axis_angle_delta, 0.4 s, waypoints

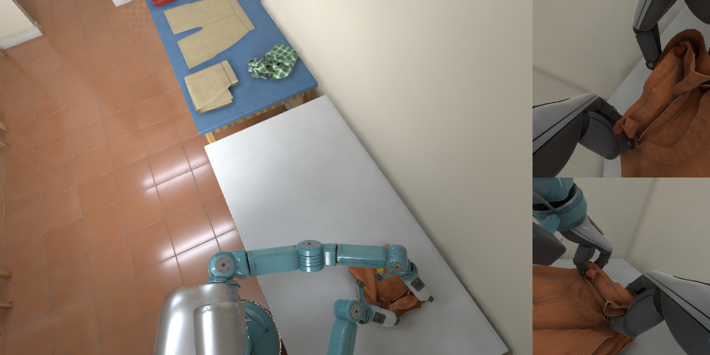R 667 121 862, 29 30 -91, 85 -52 10, 18, tips 15 30 124, 21 63 126, 4 63 125. L 786 178 863, 26 6 -96, -59 80 -10, 16, tips 15 -31 124, 21 -62 125, 4 -62 125. Base. Camera 393 23 2118, -11 46 -88, 99 0 -12

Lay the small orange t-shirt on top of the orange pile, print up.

right position: 0.5 -0.3 0.0; gripper: 2.9; thumb: 0.0 -0.7 0.0; index: 0.0 0.7 0.0; middle: 0.0 0.7 0.0
left position: 0.4 -0.5 0.0; gripper: 2.8; thumb: 0.0 0.8 0.0; index: 0.0 -0.8 0.0; middle: 0.0 -0.7 0.0
base: 0.0 0.0 0.0
